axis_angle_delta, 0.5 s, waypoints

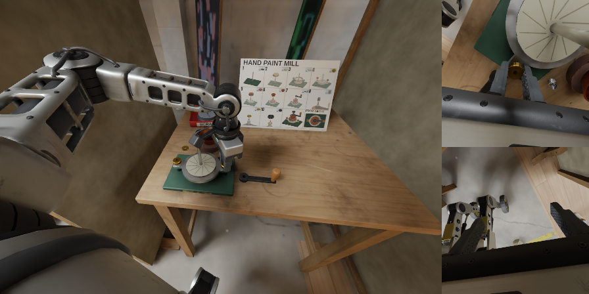R 269 -380 155, 0 0 -100, 0 -100 0, 110. L 399 152 64, 1 0 -100, 71 71 1, 23. Base. Head 25 42. Camera 116 35 413, 67 31 -67, 42 -91 0

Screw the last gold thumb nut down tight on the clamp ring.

right position: 0.0 0.0 0.0
left position: -0.1 0.0 0.0; rotation: -0.03 0.05 -1.00 0.3; gripper: 3.5
base: 0.0 0.0 0.0
head: -0.1 0.0
